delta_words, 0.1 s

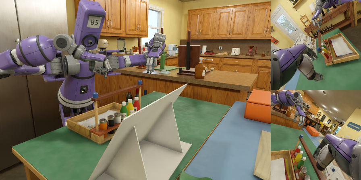R -138 151 808, 31 94 14, 94 -32 11, 0, tips 21 44 80, 17 46 124, 6 44 75, -10 41 66. L 95 163 1062, -4 100 -8, 32 9 94, 59, tips 15 -10 125, 24 -84 125, 6 -84 125, -10 -40 66. Base. Camera 424, 0 26 97, 100 -1 0

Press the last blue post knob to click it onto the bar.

R right 27 up 1 away 21 tipaway 0t500500500i500501501m500500500r500500500 L right 17 down 1 away 28 tipaway 1 cw 1 tipright 1 open 1t500500500i500499500m500500500r500500499 B500500500
